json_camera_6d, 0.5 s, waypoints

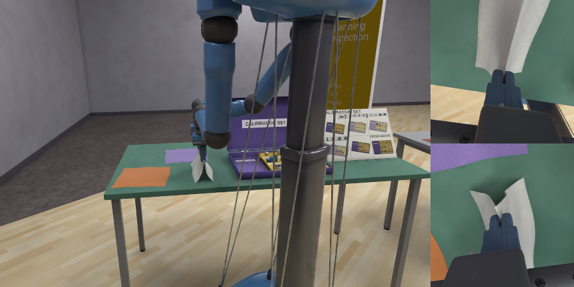R -83 18 1642, 1 96 28, 99 -5 12, 2. L -58 72 1460, 1 96 29, 99 -5 12, 2. Base. Camera 594, -1 -96 -29
{"right": {"position": [-0.083, 0.018, 1.642], "rotation": [-0.127, -0.279, 0.952, 0.992, -0.049, 0.118], "gripper": 0.002}, "left": {"position": [-0.058, 0.072, 1.460], "rotation": [-0.134, -0.282, 0.950, 0.991, -0.051, 0.124], "gripper": 0.002}, "base": [0.000, 0.000, 0.000]}

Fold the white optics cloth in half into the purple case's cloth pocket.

{"right": {"position": [-0.085, -0.013, 1.648], "rotation": [-0.127, -0.279, 0.952, 0.992, -0.050, 0.118], "gripper": 0.002}, "left": {"position": [-0.061, 0.041, 1.467], "rotation": [-0.134, -0.281, 0.950, 0.991, -0.051, 0.124], "gripper": 0.000}, "base": [0.000, 0.000, 0.000]}
